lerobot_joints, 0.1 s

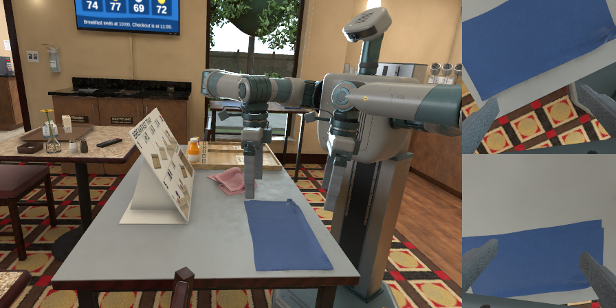R joints 95 13 -89 93 -82 90 -50, 571 39 125, -5 4 -100, -75 -66 1, 127. L joints 102 48 -94 135 96 -85 39, 442 189 125, 5 -5 -100, -75 -66 0, 127. Torso joints 617. Base. Camera 1070 623 448, -55 -78 -30, -82 57 5
{"right_j1.pos": 95.4, "right_j2.pos": 12.5, "right_j3.pos": -89.1, "right_j4.pos": 93.4, "right_j5.pos": -81.9, "right_j6.pos": 89.7, "right_j7.pos": -50.5, "right_grip.pos": 99, "left_j1.pos": 101.5, "left_j2.pos": 47.6, "left_j3.pos": -93.6, "left_j4.pos": 135.3, "left_j5.pos": 96.2, "left_j6.pos": -85.3, "left_j7.pos": 39.1, "left_grip.pos": 99, "t1.pos": 616.7, "forward.pos": 0.0, "left.pos": 0.0, "turn_left.pos": 0.0}

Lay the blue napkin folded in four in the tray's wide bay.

{"right_j1.pos": 95.1, "right_j2.pos": 10.3, "right_j3.pos": -87.4, "right_j4.pos": 87.2, "right_j5.pos": -80.2, "right_j6.pos": 91.3, "right_j7.pos": -64.8, "right_grip.pos": 99, "left_j1.pos": 102.5, "left_j2.pos": 44.7, "left_j3.pos": -92.8, "left_j4.pos": 135.8, "left_j5.pos": 95.7, "left_j6.pos": -84.4, "left_j7.pos": 52.9, "left_grip.pos": 99, "t1.pos": 616.7, "forward.pos": 0.1, "left.pos": 0.0, "turn_left.pos": 0.0}
